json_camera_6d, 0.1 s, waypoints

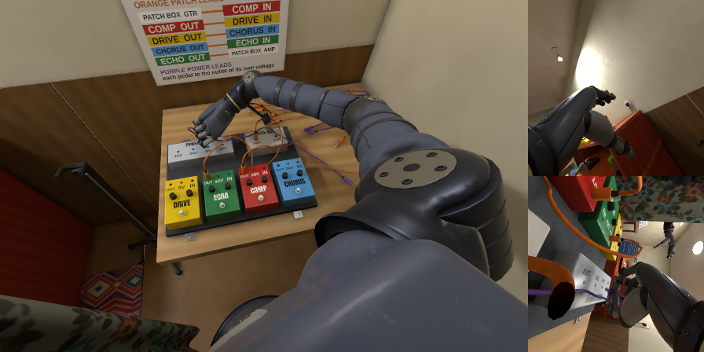R -194 -120 702, -77 21 61, -25 77 -59, 0, tips 18 36 107, 22 55 109, 7 45 63, -10 43 56, -22 42 50. L -528 106 299, -58 -24 78, 34 80 50, 96, tips 15 12 123, 21 -106 124, 4 -106 125, -13 -107 122, -28 -104 102. Base. Head -42 55. Camera 605, 0 -57 -82
{"right": {"position": [-0.194, -0.120, 0.702], "rotation": [0.593, 0.602, 0.535, -0.252, 0.769, -0.587], "gripper": 0.000, "thumb": [0.018, 0.036, 0.107], "index": [0.022, 0.055, 0.109], "middle": [0.007, 0.045, 0.063], "ring": [-0.010, 0.043, 0.056], "little": [-0.022, 0.042, 0.050]}, "left": {"position": [-0.528, 0.106, 0.299], "rotation": [0.739, -0.554, 0.383, 0.337, 0.796, 0.502], "gripper": 0.096, "thumb": [0.015, 0.012, 0.123], "index": [0.021, -0.106, 0.124], "middle": [0.004, -0.106, 0.125], "ring": [-0.013, -0.107, 0.122], "little": [-0.028, -0.104, 0.102]}, "base": [0.000, 0.000, 0.000], "head": [-0.741, 0.964]}

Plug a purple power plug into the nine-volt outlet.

{"right": {"position": [-0.197, -0.119, 0.703], "rotation": [0.648, 0.663, 0.375, -0.423, 0.722, -0.547], "gripper": 0.000, "thumb": [0.021, 0.048, 0.101], "index": [0.021, 0.044, 0.102], "middle": [0.007, 0.045, 0.063], "ring": [-0.010, 0.044, 0.056], "little": [-0.022, 0.042, 0.049]}, "left": {"position": [-0.528, 0.107, 0.299], "rotation": [0.739, -0.554, 0.383, 0.337, 0.796, 0.502], "gripper": 0.096, "thumb": [0.015, 0.012, 0.123], "index": [0.021, -0.106, 0.124], "middle": [0.004, -0.106, 0.125], "ring": [-0.013, -0.107, 0.122], "little": [-0.028, -0.104, 0.102]}, "base": [0.000, 0.000, 0.000], "head": [-0.732, 0.962]}
